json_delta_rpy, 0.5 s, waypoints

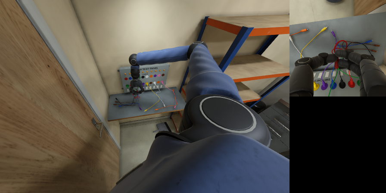R 677 -502 206, 3 -2 -100, 70 71 1, 0, tips 0 -13 158, 15 2 159, -15 12 160. Base. Head -44 46. Camera 113 -66 908, 49 -48 -73, -70 -72 0

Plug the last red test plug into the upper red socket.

{"arm": {"position": {"x": 110.2, "y": 21.2, "z": 64.4}, "rotation": {"roll": 0.1, "pitch": 0.5, "yaw": 10.2}, "thumb": {"thumb_x": 0.0, "thumb_y": 16.5, "thumb_z": -10.5}, "index": {"index_x": 0.0, "index_y": -12.0, "index_z": -8.0}, "middle": {"middle_x": 0.0, "middle_y": -15.0, "middle_z": -8.0}}}
